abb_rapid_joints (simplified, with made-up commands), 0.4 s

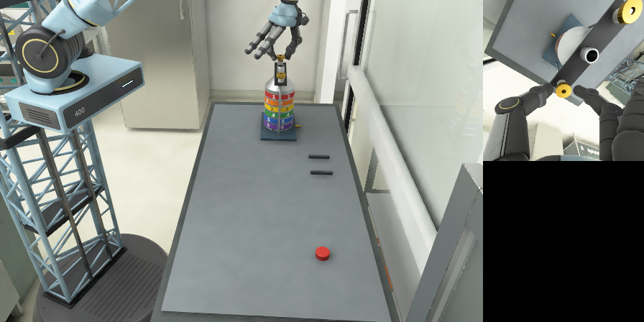R joints -26 50 45 81 -35 71 -162, 515 586 265, -7 -11 -99, -54 -83 13, 36, tips 0 -31 176, 30 125 157, 0 28 178, -30 123 158. Torso joints 653. Base. Camera 1009 -757 787, -36 74 -57, 90 43 -1
MoveAbsJ [-25.5,50.3,45.4,80.8,-34.5,71.4,-161.6], v10, fine, tool0;
g_MoveTo 36.0;
Set_thumb [0.0,-30.9,175.7];
Set_index [30.3,124.6,157.2];
Set_middle [0.0,28.5,177.7];
Set_ring [-30.3,123.3,158.3];
Set_torso [652.9];
Set_base [0.0,0.0,0.0];

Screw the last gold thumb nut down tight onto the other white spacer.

MoveAbsJ [-25.5,50.2,45.4,81.0,-34.4,71.4,-161.5], v10, fine, tool0;
g_MoveTo 29.9;
Set_thumb [0.0,-26.9,175.7];
Set_index [30.3,123.8,157.8];
Set_middle [0.0,25.0,177.7];
Set_ring [-30.3,125.5,156.5];
